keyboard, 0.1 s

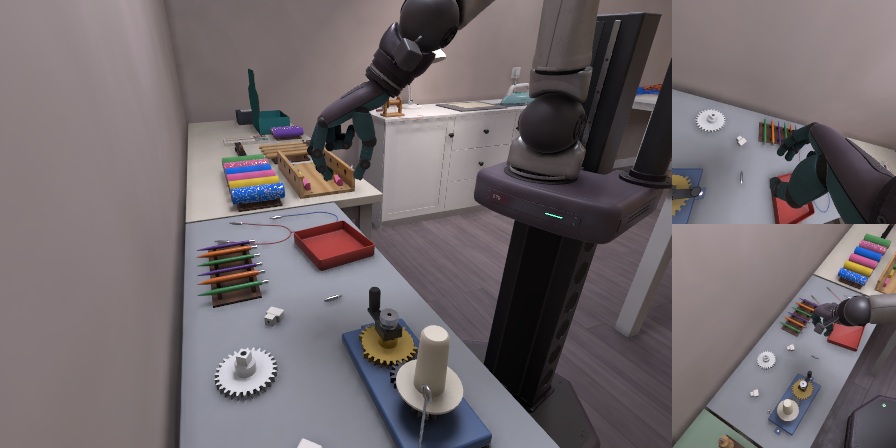R 10 180 566, 0 100 0, -99 0 14, 32, tips 15 24 124, 24 71 125, 6 72 125, -10 40 66, -21 39 60. Camera 435, -1 43 90, 100 1 0

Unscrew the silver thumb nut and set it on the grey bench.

> d10 s20 e4 z5
